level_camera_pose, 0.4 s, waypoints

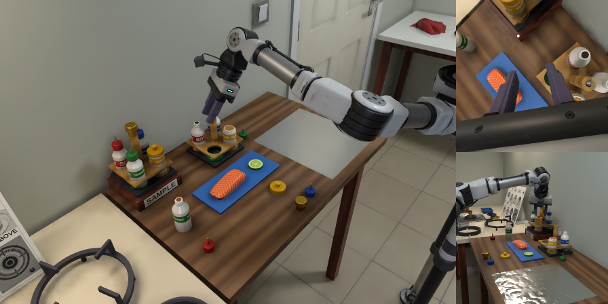R -83 535 861, -47 87 -15, -29 1 96, 39. Base. Camera 735, -3 62 79, 100 5 0
R479634465453587485471501596039 B500500500

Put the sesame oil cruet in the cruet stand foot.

R472638425453587486474502597039
